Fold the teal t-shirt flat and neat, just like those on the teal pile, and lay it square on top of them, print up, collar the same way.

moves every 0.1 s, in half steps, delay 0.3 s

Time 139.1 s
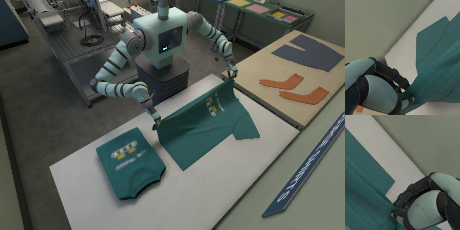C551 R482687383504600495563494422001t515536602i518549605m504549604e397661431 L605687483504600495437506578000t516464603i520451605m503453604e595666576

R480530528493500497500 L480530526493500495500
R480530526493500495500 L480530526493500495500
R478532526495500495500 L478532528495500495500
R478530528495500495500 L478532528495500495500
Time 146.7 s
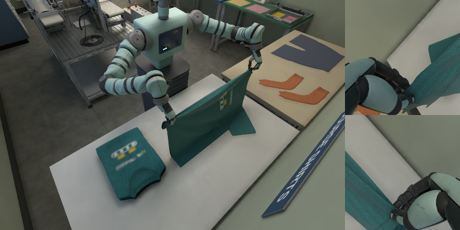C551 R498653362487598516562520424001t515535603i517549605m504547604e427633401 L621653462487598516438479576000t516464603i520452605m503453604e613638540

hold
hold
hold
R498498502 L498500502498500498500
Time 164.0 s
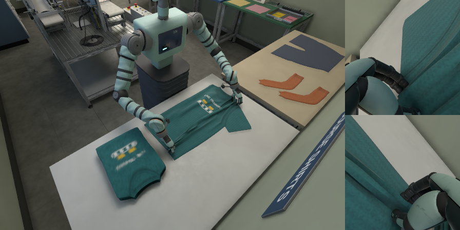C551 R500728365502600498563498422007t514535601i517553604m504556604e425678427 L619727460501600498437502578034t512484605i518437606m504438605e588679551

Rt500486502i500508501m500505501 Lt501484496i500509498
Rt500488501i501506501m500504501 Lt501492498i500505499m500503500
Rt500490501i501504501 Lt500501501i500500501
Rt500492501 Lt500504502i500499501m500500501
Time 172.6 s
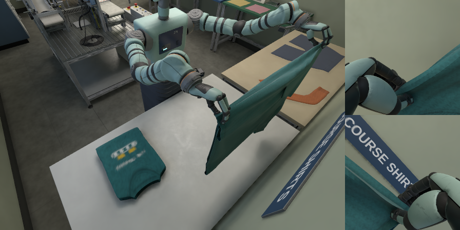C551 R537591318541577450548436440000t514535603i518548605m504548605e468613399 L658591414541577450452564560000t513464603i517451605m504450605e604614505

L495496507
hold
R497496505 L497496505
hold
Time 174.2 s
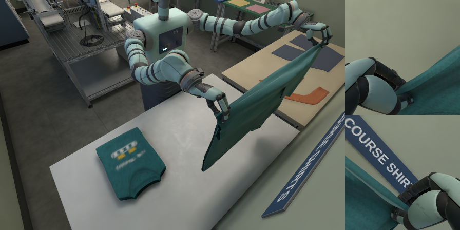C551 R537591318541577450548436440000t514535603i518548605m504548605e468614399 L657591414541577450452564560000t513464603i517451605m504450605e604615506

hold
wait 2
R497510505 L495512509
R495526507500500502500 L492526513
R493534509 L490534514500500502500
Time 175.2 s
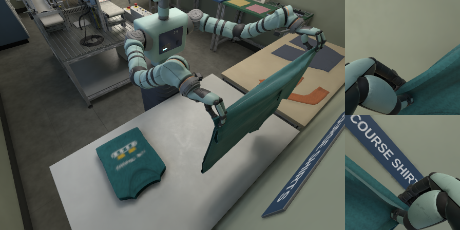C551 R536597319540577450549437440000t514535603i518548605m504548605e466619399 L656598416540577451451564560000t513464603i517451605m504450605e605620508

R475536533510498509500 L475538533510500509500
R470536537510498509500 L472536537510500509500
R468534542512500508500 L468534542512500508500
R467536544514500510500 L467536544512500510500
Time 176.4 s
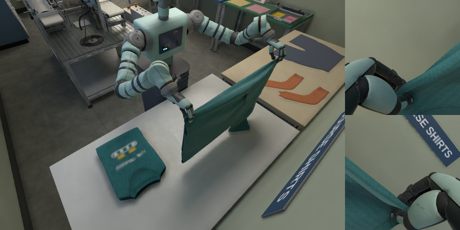C551 R518625342524592469557460428000t514535603i518548605m504548605e443640400 L637625439525592469442540571001t513464603i517451605m504450605e610641526

R458554554516500513500 L458552554516500513500
R458554552516500513500 L460554553516500513500
R458554552518500513500e457514519 L460556553516500513500
R458556554518500513500 L458556554516500513500
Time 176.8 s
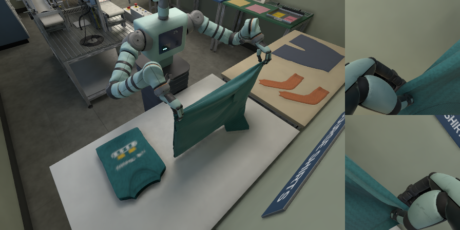C551 R508636353516596479561474425000t514535603i518548605m504548605e432643402 L628636450517596480439526575001t513464603i517451605m504451605e610646535

R458558554518500513500 L458556554517500515500
R456558554518500513500 L458558554519500515500
R458558554516500513500 L458558554518500513500
R458558552516500512500e462512527 L460558553516500513500
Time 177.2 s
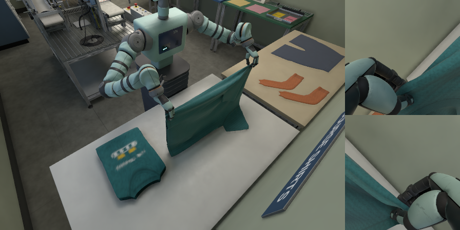C551 R498651367506600492562491422000t514535603i518548605m504548605e421646407 L617651463506599492437510577001t513464603i517451605m504451605e610650545

R458558552514500510500e463518531 L460560551514500512500
R460560551509500507500e460526539 L460562551
R462560549e459534547 L462562551
R462560549e461538555 L464560549
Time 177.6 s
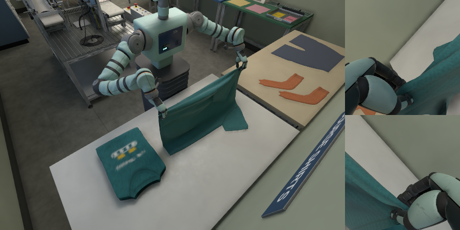C551 R488665378497600504563505422000t514535603i518547605m504548605e411648413 L608665475497600504437495577001t513464603i517451605m504451605e608652556

R461560547e463540559 L463560547
R465558544e469538560 L465558544
R467558544e470536564 L465558544502500502500
R466556542e473534567 L466556542
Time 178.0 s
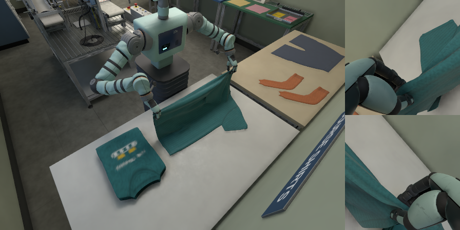C551 R480679389495600506562508422000t514535603i518547605m504548605e401656423 L599679486495600506437493577001t513464603i517451605m504451605e602660568

R468556542e475532571 L468556542500500500500
R470556539493498497500 L470556539493500495500
R472550537488498492500 L471550531488502492500e379566553
R478536528490500491500 L474532516487504492500e304620502
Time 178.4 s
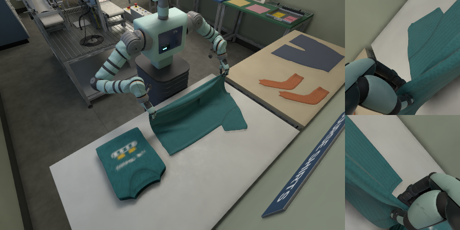C551 R472692398495600507562508422000t514535603i518547605m504548605e394664438 L592692495495600507437492577001t513464603i517451605m504451605e592667579

R487522516491502493500 L487520516493500493500e267622452
R489518510493500495500 L491520520497496492500e309570449
R491516510495500495500 L490520516497498492500e376522474
R492514512493500495500 L494518511495500495500e430500504
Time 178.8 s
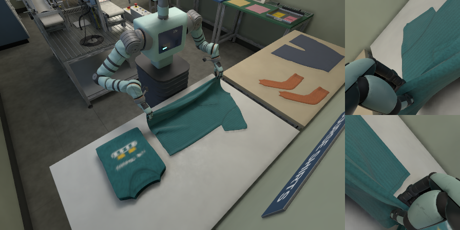C551 R467702405500600500563500422000t514535603i518547605m504548605e389670457 L586702500499600498438501579001t513464603i517451605m504451605e564683587

R492518515491500493500 L492520513493498493500e456486530
R486530523488500492500 L486530523488498490500e450470555
R480538528484500488500 L480540528484500488500e440458565
R480542528484500487500 L478542526484500487500
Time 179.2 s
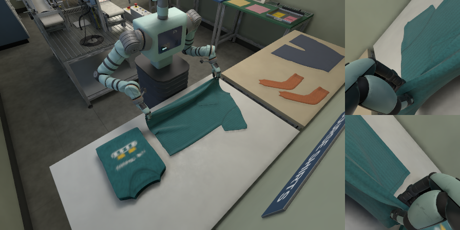C551 R465706407504600495563494422000t514535603i518547605m504548605e388672467 L584706503503600495437506578001t513464603i517451605m504451605e534691581

R482542525486500488500 L480542524484500488500
R485538521486500488500 L483538519486500488500
R488536516486500490500 L487536516486500490500
R488532516488500492500 L488534516487500492500
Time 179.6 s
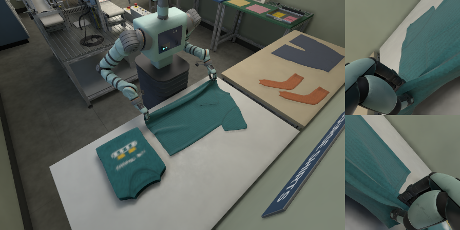C551 R462714412512598485562480424000t514535603i518548605m504548605e387671484 L581714508512598486438519576001t513464603i517451605m504451605e522684593

R490526514491500493500 L490526514491502493500
R497514507495500495500 L495512507495500495500
R500502502 L500502500498500498500
hold
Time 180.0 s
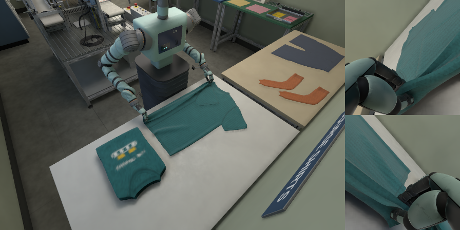C551 R458723416520594474560467427000t514535603i518548605m504548605e388670495 L577723513521595475440532573001t513464603i517451605m504451605e514677599

hold
hold
hold
R503498495 L504498497
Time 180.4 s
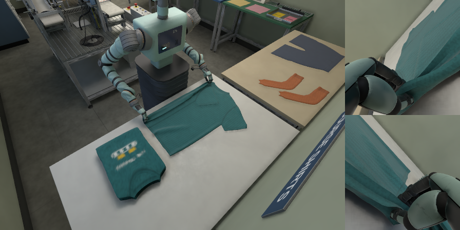C551 R458724417522594473559465427000t514535603i518548605m504548605e388669497 L576724513522594473441534573001t513464603i517451605m504451605e513676600

R505500493 L505500495
R505500493 L505500495
hold
hold
hold
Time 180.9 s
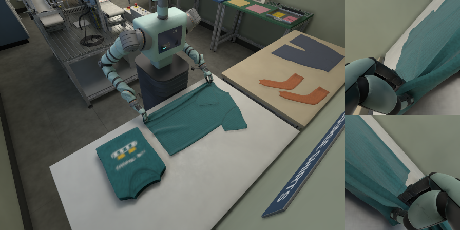C551 R458724416522594473559465427000t514535603i518548605m504548605e388670496 L577725513522594473441534573001t513464603i517451605m504451605e513676600

Rt502524487i498482491m500491495 Lt503477487i500519491m500510495
Rt500514494i499489495m499495497 Lt502487494i500512495m500506497
R502496500t499497500i499501499m499502499 L502496500t500504500i501501499m500499499
R502494500t498489501i499507500m499506500 L502494500t500512502i502495500m501495500
R500494500t498489502i499505501m500505501 L502494500i501496500
R500492502t498485501i499510501m500508501 L500494500t500515501i501491500m500492500
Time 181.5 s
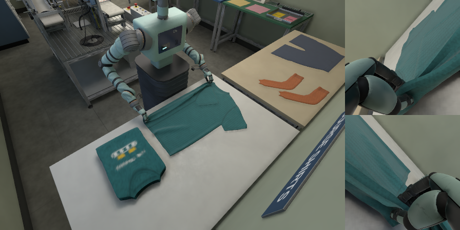C551 R458724416522594473559465427000t514535603i518548605m504548605e388670496 L577725512522594473441534573001t512464603i516451605m503451605e514676600

R497492505t500493501i500505501m500504501 L497492505t500507500i500496500m500496500
R492490512t500494500i500506500m500506500 L492490512t500506500i500494500m500494500
R488484516t501499500i500502500m500502500 L487484516t500502500m500497500
R485478519t500496500i500504500m500505500 L485478519t500504500i500495500m500495500
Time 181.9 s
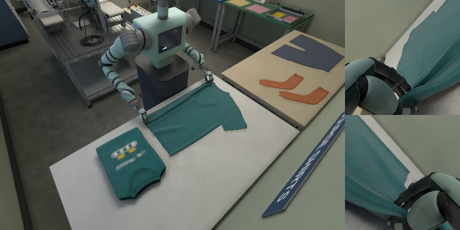C551 R458723416522594473559465427017t512524604i517554606m503554605e388669496 L577724513522594473441534573017t512476604i518446605m504445605e513676600

R488470516t500497500i500502500m500503500 L487470516t500504500i500496500m500496500
R492460512t500495500i500504500m500505500 L492462512t500504500i500496500m500496500
R498460502t500497500 L500460502
R509472492502500502500t500497500i500503500 L510470486
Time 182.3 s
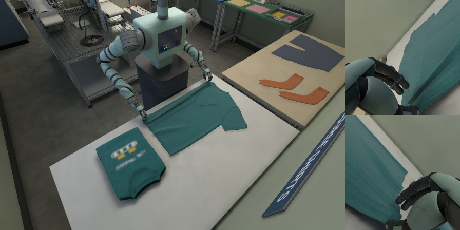C551 R455720420522594473559465427029t513519604i517560606m503560606e385665499 L574720516522594473441534573030t512482604i518439605m504439605e511672603

R515480483t500498500i500502500m500502500 L518478473502500502500t500501500m500499500
R518480477503500504500 L520480464
R522482474505500503500t500498500i500502500 L521482458502500502500t500501500i500499500
R524482472505500503500m500501500 L522482452503500504500
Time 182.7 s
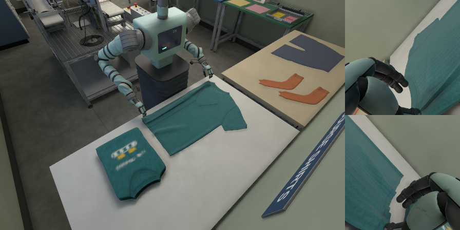C551 R454713421521594474559466427036t512515604i517563606m503564606e383662500 L574713516522594473441534573036t512485604i518436605m504436605e510670605

R525482467503500504500m500501500 L523482445503500504500m500499500e540552449
R528484463505500503500 L525484441502500502500e556550448
R532486460505500503500t500499500i500501500m500501500 L528488437502500502500t501501500e566546446
R536486460505500503500 L529488432505500503500e573542439
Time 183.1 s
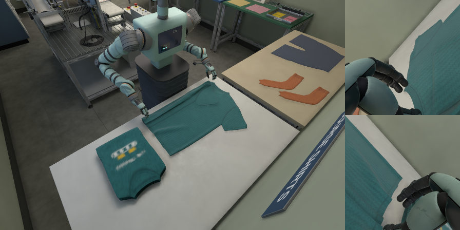C551 R459709414519595476560470426040t512513604i517566606m503566606e384666493 L579709506520595475440531574038t512486604i518435605m504435605e516680597

R537488457505500505500t500498500i500502500m500502500 L529490430505500503500i500499500e565538428
R539490455505500505500 L530492426503500504500t500501500e567532426
R539490453505500505500 L530492422503500504500m500499500e570524423
R539492453505500505500 L532492422505500503500e561518419
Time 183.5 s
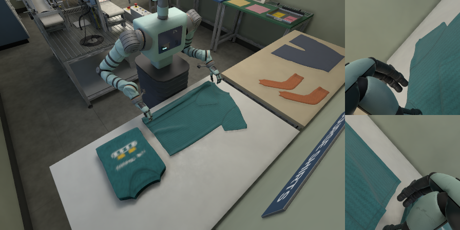C551 R466707407517596480561473425041t512512604i517566606m503566606e388673480 L584707494518596478440529574039t513486604i518435605m504435605e530690584

R540494451505500503500t501499500i500501500m500501500 L531494420505500503500t500501500e559510417
R540496451507500503500 L531496420e562502423
R541498453507500505500t500498500i500501500 L533498419502500502500i500499500e556496424
R541498453505500505500i500501500 L533500419505500503500e554490424
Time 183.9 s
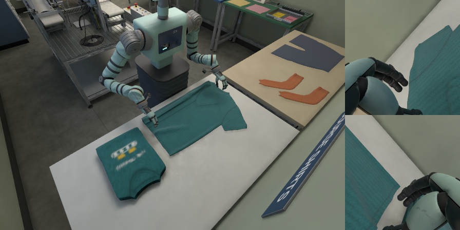C551 R475705395513598484562480424044t512511604i517568606m503568606e395678464 L592706474515597481439524575040t513487604i518434605m504434605e545696566

R540500451505500505500i500501500m500501500 L531500420503500504500e550484425
R541502453505500503500t500499500i500501500 L532502422503500504500e545482428
R539504455505500503500t500499500i500502500m500502500 L530504424503502504500t500501500m500499500e545476432
R537506455505500505500 L531506428502500502500e540472435
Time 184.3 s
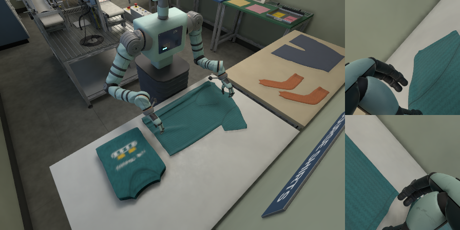C551 R484706384509599489562486423046t513510604i518569606m503569606e405681449 L599706456513598485438520576041t513488604i518434605m504434605e558695549

R535508458505500503500t500498500 L531506430502500502500i500499500e532468436
R534508460505500503500t500499500 L529508432503500504500e530466438
R533508464503500504500t500498500i500501500m501501500 L528510437t500501500e535462443
R531510464503500504500t500499500 L529512440500500502500
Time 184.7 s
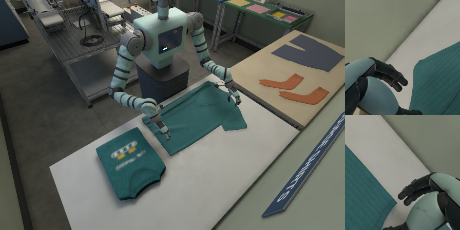C551 R493708373505600494563492423049t512509605i518570606m503570606e416681437 L606708439511599488438516576042t513488604i518434605m504433605e568690533

R529512467503500504500m500501500 L528512447500500502500
R526512471502500502500 L524514449500502502500
R522512474 L523516456e525454455
R520512476 L522516462e524454460
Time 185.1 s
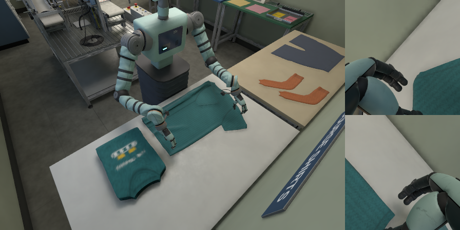C551 R500711365502600497563497423051t512507605i518571606m504571606e426679429 L613711424508599490437513577043t513489604i518433605m504433605e575681519

R517512481 L523516470e511460460
R516512485 L518518475e504466461
R510506488 L513514484
R503502495 L507506495
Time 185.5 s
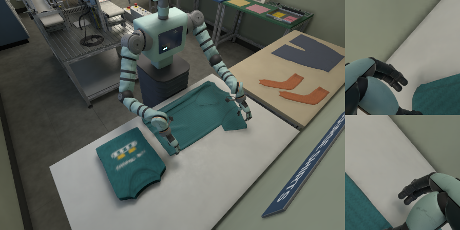C551 R506715358502600498563498423051t512507605i518571606m503571606e433678425 L618714414508599491438512577043t513489604i518433605m504433605e579672509

hold
hold
hold
hold
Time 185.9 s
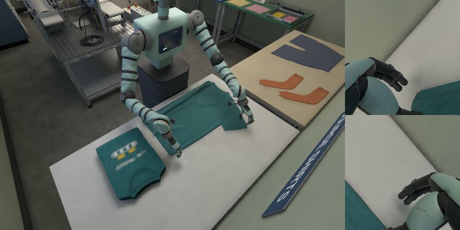C551 R507717356502600498563497423051t512507605i518571606m503571606e437678424 L621717410508599490438512577043t513489604i518433605m504433605e580666503

R501496504 L499496504
R499494506 L497496507
L497496507
L499496506
hold
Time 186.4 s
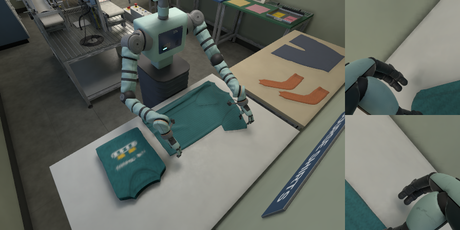C551 R507717356502600498563497422051t512507605i518571606m503571606e437678424 L620717410508599490438513577043t513489604i518433605m504433605e580667503

hold
R491510510500500502500 L504508499502500502500
R483522517503500504500 L509520494
R481524517 L511524494502500502500
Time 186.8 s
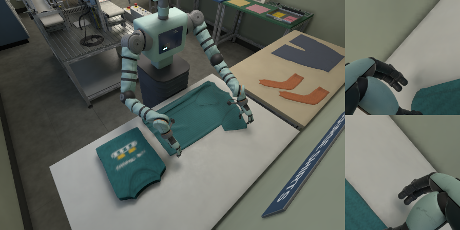C551 R507717357502600498563497422051t512507605i518571606m503571606e436678424 L620717411508599490438513577043t513489604i518433605m504433605e580667504

R481524517502500502500 L509522494503500504500
R486522513 L506520499502500502500
R495518505 L503516504
R499514504 L499512504
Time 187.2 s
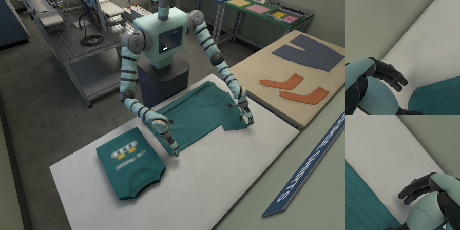C551 R504721359500600499563499422051t512507605i518571606m503571606e434679426 L622721410507599492438510577043t513489604i518433605m504433605e579663499

R501510504 L499508504
R500506502 L497502505
R500502502 L497500507
hold
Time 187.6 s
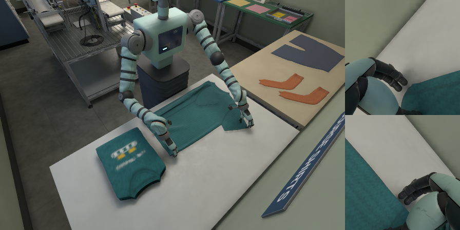C551 R502726360500600500563500422051t512507605i518571606m503571606e433680428 L623726409506600493438509578043t513489604i518433605m504433605e577657492

Rt500499500
L499500506
Rt500501500m500499500 Lt501498500i500501500m500501500
Rt501509500i500496500m500497500 Lt501490499i500506500m500503499
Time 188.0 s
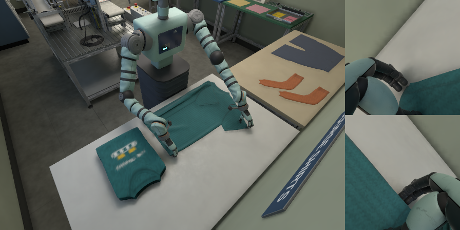C551 R502727361500600500563500422052t512507604i518571606m503571606e433680428 L623727409506600493438509578043t512489604i518433605m504433605e575654489

Rt500502500i500499500 Lt500497500i500501500m500501500
Rt501507500i500497500 Lt501489499i500507500m500504500
Rt500499500i500499500 L499500504
R500498502500500500500 Lt500495500i500504500
Rt500502500i500497500m500497500 Lt500491499i499506499m500505499
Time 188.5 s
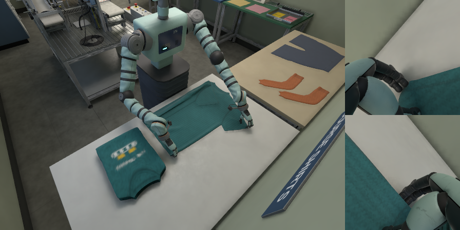C551 R502727361500600500563500422046t513510605i518569606m503569606e433680428 L623727409506600493438509578036t513484604i518436605m504434605e575654490

Rt501511499i500493499m500496499 Lt500493499
Rt502524495i500485497m500492498 Lt500496500i500503500
Rt502530492i500482496m500489497 Lt500500501m500502500
Rt502526492i500483496m500489498 Lt500502501
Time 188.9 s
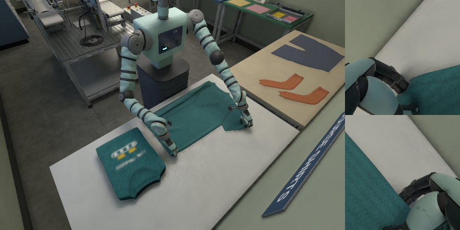C551 R502727361500600501563501422044t513511605i518567606m503567606e433680428 L623727409506600493438509578023t513476603i518442605m504439605e575654489

Rt501511497i500491498m500492499 Lt500504501i500499500m500500501e506508509
Rt500501501i500497500 L499498506i500500501m500501501
Rt499496502i500500501m500499501 Lt500500501m500499500
Rt499489504i500504502m500503502 L497500507t500495499i500504499m500501499
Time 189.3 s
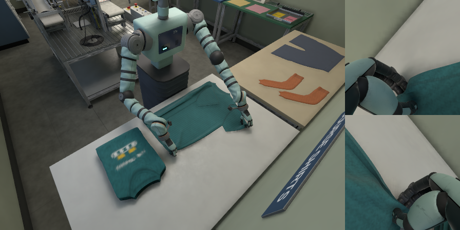C551 R502728361500600500563501422003t514537599i518551602m503556603e433680428 L623727409506600493438509578018t513474604i518444605m504442604e575654489

Rt498484504i500508502m500505502 Lt500491498i500507498m500503499
Rt499485503 Lt500494499i500504499m500502500e492492491
Rt499487502 Lt500499500i500501500
Rt500489501 Lt500502501i500498501
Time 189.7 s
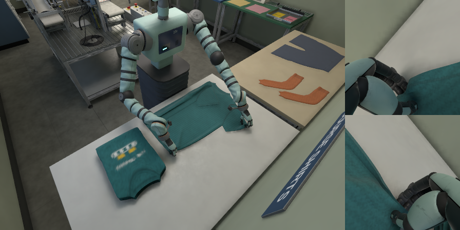C551 R502728361500600500563500422006t514534601i518551604m503555604e433681428 L623727409506600493438509578018t513474604i518444605m504442605e576655491

Lt500503501
Rt500500501i500497500m500497500 Lt500502500i500500501
Rt500506500m500499500 Lt500497499i500503499m500502500
Rt501517497i500492498m500496499 Li500504499
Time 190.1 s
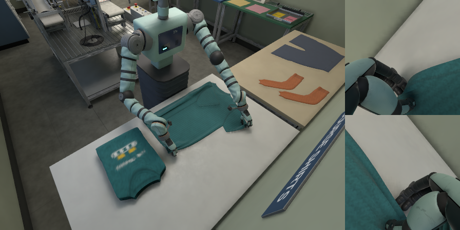C551 R502727361500600500563501422027t513519604i518559605m503559605e433680428 L623727409506600493438509578011t513469603i518447605m504444604e575654490

Rt500504500i500499500m500498500 Lm500502500
Rt501508498i500495499m500496499 Lt500495499i500503499m500502500
Rt502514495i499489497m501493498 L499498504t501487495i499509497m500505498
Rt503525488i499481492m501490496 Lt503480490i499514494m500508497e492492491
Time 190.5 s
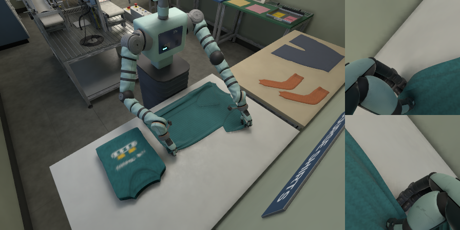C551 R502727361499600500563501422016t513526604i518553604m503556605e433680428 L623728409506600493438509578007t513468602i518449604m504445605e575654490

Rt503523489i499484493m500491497 L501496504t502482492
Rt502517492i500487495 Lt502485494i500511496m500504499
R500496502t502514494i500489496m500495499 Lt502487495
Rt502516493i499486495m501494498 Lt502485493i500513495m500504499
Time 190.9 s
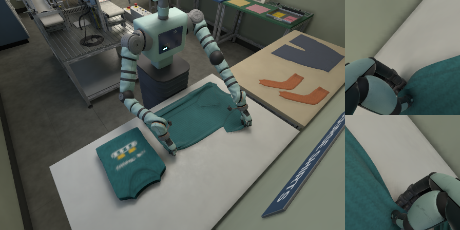C551 R502728361500600500563501422001t514535601i517547603m504550603e433680428 L623728409506600493438509578001t513464601i517451604m504450603e575653489

Rt502519490i498484493m501492497 Lt503481490i499516493m500506498
Rt502521490i498483493m500492497 Lt503479489i498517493m500507498
Rt502522489i499482492m500492497 Lt503478488i498517492m500507497e505504505
Rm500491497 L497496505t503478488i498518492
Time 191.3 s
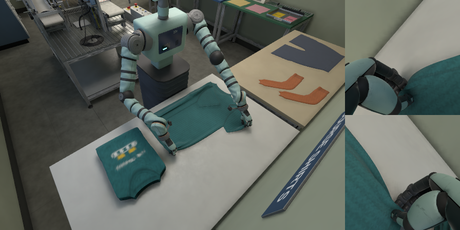C551 R502728360500600500563500422001t514535601i518548604m504549604e433680428 L623728409506600493438509578000t514463602i519451604m503450604e574653489

Rt502523488i496482491m501490496 Lt505477488i502519492
Ri500481491 Lm501506498
Rt504524488i501480491
Lt504477487i500520491
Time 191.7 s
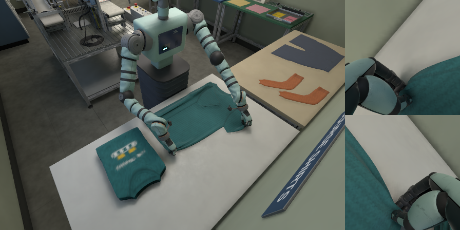C551 R502728360500600500563500422000t513535602i516548605m504548604e433681428 L623728409506600493438509578000t511463602i515451604m503452603e575654489

Lm501507497
Rt502525487i497480490m499490495 L499498506i500521491
Lt504476487e506508509
hold
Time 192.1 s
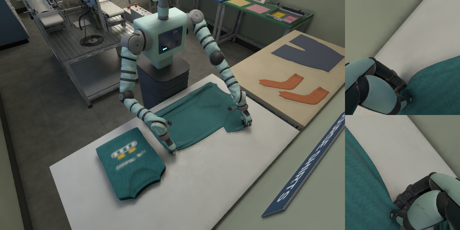C551 R502727360500600500563500422000t515535602i519547605m505547605e433681428 L623728409506600493438509578000t512462602i517451605m503452604e575654489

Ri498479490m501489495
Lt504475486m501508496
R500496502 L499490504i497521490
R500492502502500502500t503526486 L497476507502500502500
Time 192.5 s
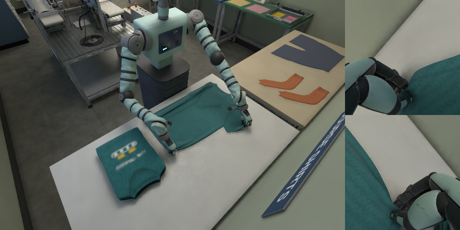C551 R502727361500600500563500422000t514535603i518547605m503547605e433681428 L623728409506600493438509578000t513462602i519452605m503452604e576655490

R498488502 L496464511
R499486504500500502500 L494458515502500502500
R499484504502500502500 L491454518503500504500
R499482504502500502500 L486452523503500504500
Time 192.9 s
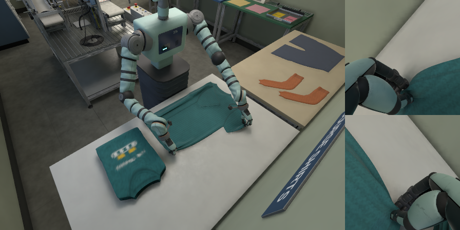C551 R502727361499600501563501422000t514534603i516547605m505546605e433680428 L623726409505600494437508578000t513462603i519452605m504452604e579657494

R497482505503500504500 L482448527503500504500
R495480507503500504500 L480446528503500504500
R495480507502500502500 L479446530505500503500
R495480507504500501500 L475448535505500503500
